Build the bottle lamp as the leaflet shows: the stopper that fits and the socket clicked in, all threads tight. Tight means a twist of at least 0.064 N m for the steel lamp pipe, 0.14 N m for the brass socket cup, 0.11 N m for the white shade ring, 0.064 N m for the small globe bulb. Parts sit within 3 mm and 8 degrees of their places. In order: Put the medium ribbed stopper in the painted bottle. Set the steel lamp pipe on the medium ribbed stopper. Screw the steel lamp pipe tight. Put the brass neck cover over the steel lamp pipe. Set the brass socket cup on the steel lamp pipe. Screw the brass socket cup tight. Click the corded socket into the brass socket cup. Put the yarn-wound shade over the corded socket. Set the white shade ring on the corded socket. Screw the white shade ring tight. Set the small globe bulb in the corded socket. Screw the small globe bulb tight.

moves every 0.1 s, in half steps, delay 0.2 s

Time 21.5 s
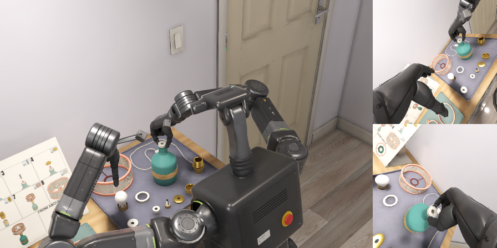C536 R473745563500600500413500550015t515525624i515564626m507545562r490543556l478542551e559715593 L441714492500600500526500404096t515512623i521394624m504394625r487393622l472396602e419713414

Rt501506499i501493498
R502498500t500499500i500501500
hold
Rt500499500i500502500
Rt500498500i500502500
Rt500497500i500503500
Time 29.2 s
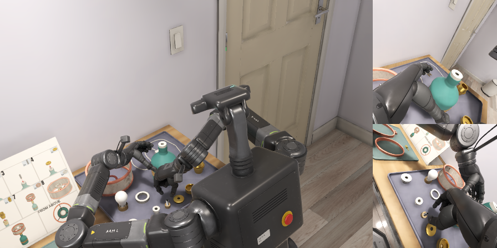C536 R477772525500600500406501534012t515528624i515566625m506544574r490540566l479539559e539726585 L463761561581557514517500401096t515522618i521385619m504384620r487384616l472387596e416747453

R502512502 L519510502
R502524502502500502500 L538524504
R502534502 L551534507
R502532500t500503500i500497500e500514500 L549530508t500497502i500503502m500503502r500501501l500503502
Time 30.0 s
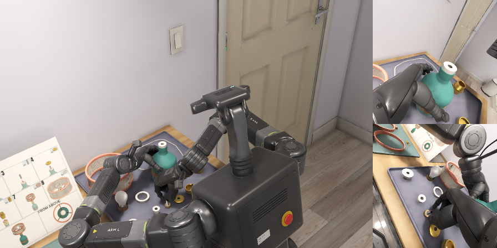C536 R477779525500600501406500534008t515530624i515564625m506544574r490540566l479539559e539730585 L473768562581557514517500401096t515519619i521388621m504387622r487385617l472389598e417750456

R502500500t500504500i501495500 Lt500501500i500506503m500505502r500505503l500505503
Rt500504500i500495500 Lt500500499i500502500m500505500r500505502
Rt500499500i500497500 Lm500505500r500506501l500502501
Rt500504498i500495498r500500499 Lm500505500r500505500
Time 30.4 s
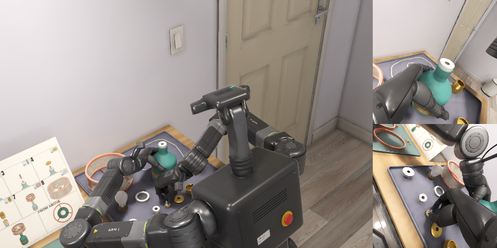C536 R476781525500600501406500534001t515535624i516558626m506544574r490540566l479539559e539731585 L475769563581557514517500402096t515518621i521390623m504394625r488391621l472396602e417751457

Rt501509497i502492497m500500497r500500497l501500498 Li500499499m500506500r500505500
Rt501510497i501493497 Lt499501500i500498499m500505500r500505500
Rt501510497i501492497m500500497r500500497l501500497 Li500497499m500501500r500502500
R502488500t501510497i501490496m500500497r500500497l501500497 Lt500496501i499500500l501503502
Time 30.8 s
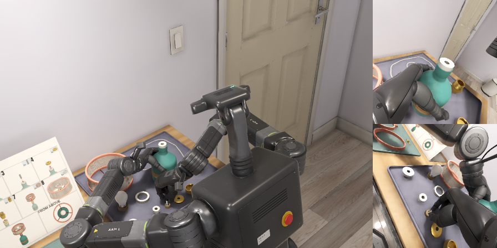C536 R477781525500600501406500534000t515536624i516556625m506544573r490540565l479539559e539731585 L476769563581557514517500401096t516517620i521392623m504400625r488398622l472398603e417751457

R502470500t501511497i502490496m500500497r500500497 Lt500490503i500504502m500502501
R508448506500488500500m500500497r500500497l500500498 Lt500488503i500506502m500503500r500501500
R517434523500470500500i502490496m500500497r500500497l500500498 Lt500492502m500504500r500503500
R528426543500452500500t501511496i502489496m500500497l500500498 Lt500494502i500504501m500506500r500504501
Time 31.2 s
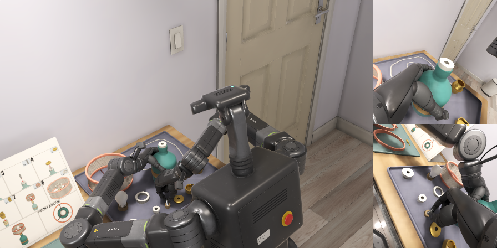C536 R477779525500600500406500534000t515536624i516555625m506544569r490540561l480539555e539730586 L476769563581557514517500401096t515515621i521392622m504401625r488400621l472400605e417751457

R538420561500440500500t501512496i502488496m500500497r500501498l500501498 Lm500507500r500505501
R542418570500434500500t502513495i502487495m500500497
R541416573500432500500r499501498l500501499 Lm500506500r500503501
R537416572500432500500m500501498r499501499l500501499
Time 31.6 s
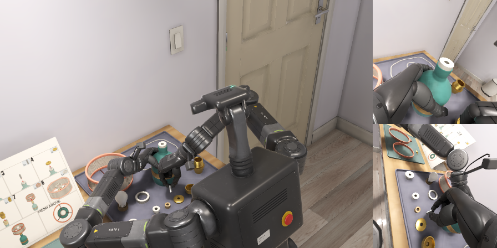C536 R481765532500600501400500507000t515537624i517556625m506544565r491540558l479539553e555723592 L476769563581557514517500402096t515511622i521395623m504401625r488400622l472401605e417751457

R528412572500432500500 L502498500
R509412568500432500500
R485414563500432500500r500502499l500501499
R463424553500436500500
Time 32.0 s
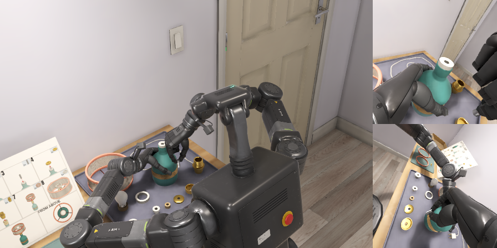C536 R488749547500600501407500462000t515537624i517556625m506545563r490541557l478541551e574720596 L476769563581557515517501402096t515510623i521394623m504400625r487400622l472401605e417751457

R446444541500442500500e413480485
R439466530502452500500
R444486523502460500500 Lt500497500i499503501r500503500
R458502515502470500500
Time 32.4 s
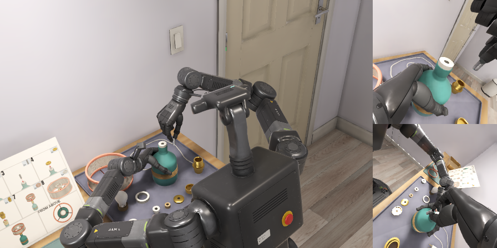C536 R482734558499600500432499427000t515537624i517556625m506545563r490543556l478542551e564718594 L476769563581557515517501402096t516510623i521394623m504400625r487399622l472401605e417751457

R477516509500482500500
R493518504502492500500 Lt499498500r501504501
R500510500
hold
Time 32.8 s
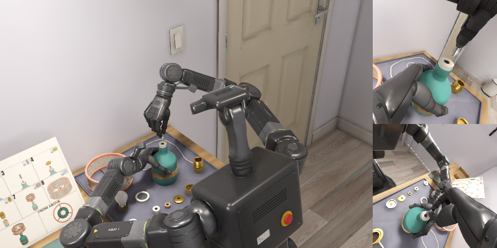C536 R473734561500600500449500414000t515537624i517556625m506545563r490543556l478542551e552717591 L476769563581557515517501402096t516509623i521394623m504400625r487400622l472401605e417751457

hold
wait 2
R505500503
R505504505498500502500
R505506505
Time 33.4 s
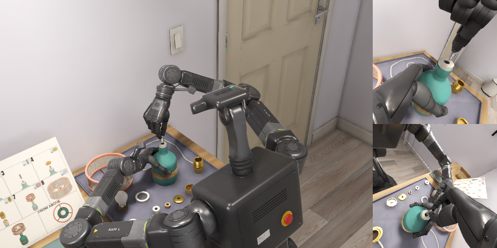C536 R473735562500600501450501413000t515537624i517556625m506545563r490543556l478542551e551718591 L476769563581557514517500402096t516509622i521394623m504401625r488400622l472401605e417751457

R502508502
R502508498
R502510498
R502508500
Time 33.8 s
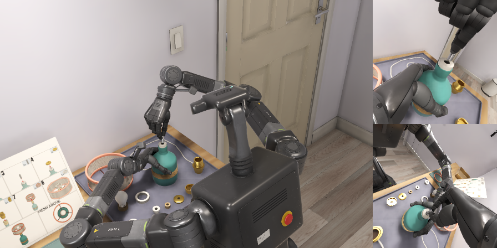C536 R473737563499600500450500413000t515537624i517556625m506545563r490543556l478542551e552719591 L476769563581557514517500402096t516509622i521394623m504401625r488400622l472401605e417751457

R502506500
R502498500 L502498500500500500500
hold
hold
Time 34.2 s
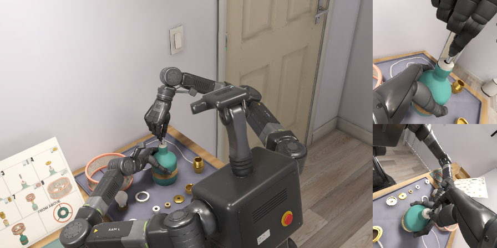C536 R473738562499600500450499413000t515537623i517555625m506545563r490543556l478542551e553720591 L476769563581557514517501401096t516509622i521394623m504401625r488400622l472401605e417751457

hold
hold
hold
R503490497
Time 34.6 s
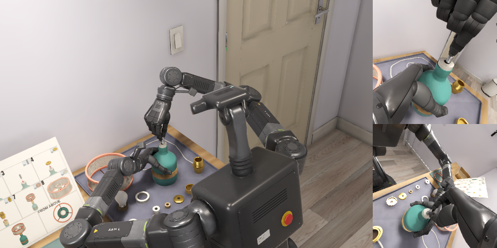C536 R473738562499600500450500413000t515537624i517555625m506545563r490543556l478542551e552720591 L476769563581557515517501402096t516509622i521394623m504401625r488400622l472401605e417751457

R503482497
hold
hold
hold
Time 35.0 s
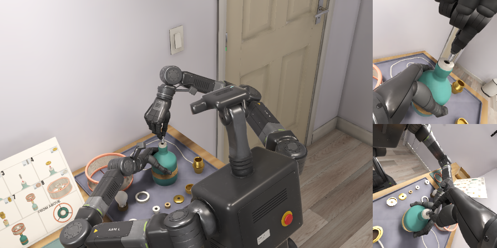C536 R473736562499600500450500413000t515537624i517555625m506545563r490543556l478542551e552719591 L476769563581557515517501402096t516509622i521394623m504401625r488400622l472401605e417751457

Rt503512496
hold
R502498498
hold
hold
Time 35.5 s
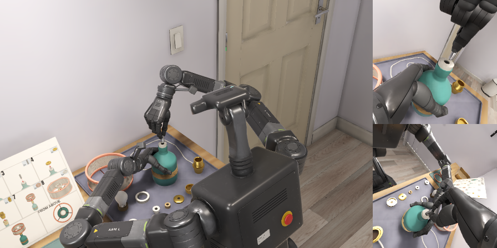C536 R473736562499600500450500413000t516537624i517555625m506545563r490543556l478542551e552719591 L476769563581557515517501402096t516509622i521394623m504401625r488400622l472401605e417751457

hold
R502500500
R502504500500500498500
R502506500
R502508500
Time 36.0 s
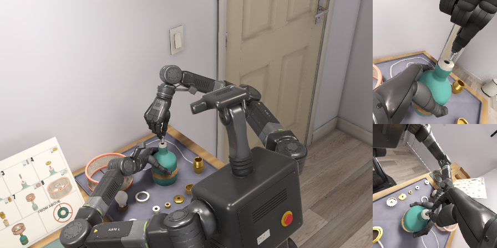C536 R473736562499600500450500413000t516537624i517555625m506545563r490543556l478542551e552719591 L476769563581557515517501402096t516509622i521394623m504401625r488400622l472401605e417751457

R502508498
R502508500
R502508500 Lt498498501i501503501m500507501r500503501
R502498500
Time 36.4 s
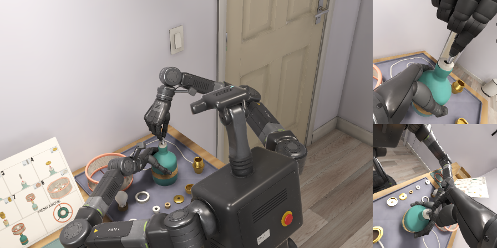C536 R473738562500600500450500413000t516537624i517555625m506545563r490543556l478542551e552720591 L476769563581557515517501402096t516509622i521394623m504401625r488400622l472401605e417751457

hold
hold
hold
hold
